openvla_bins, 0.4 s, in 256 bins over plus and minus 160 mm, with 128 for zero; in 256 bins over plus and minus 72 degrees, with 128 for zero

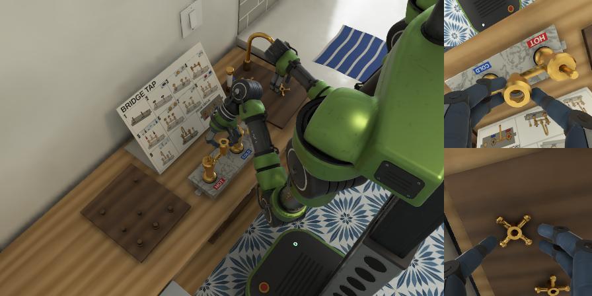R 247 -259 1635, 0 56 83, -67 61 -41, 54, tips 0 -36 146, 12 34 147, -12 35 146. L 5 -18 1332, 0 56 83, -94 28 -19, 31, tips 0 24 144, 12 -23 146, -12 -23 146. Base. Camera 1262, 0 -56 -83

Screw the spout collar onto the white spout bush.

128 128 128 128 128 128 109 128 128 128 128 128 128 128 128 128 128 127 130 128 128 127 31 128 128 128 128 128 128 128 128 128 128 128 128
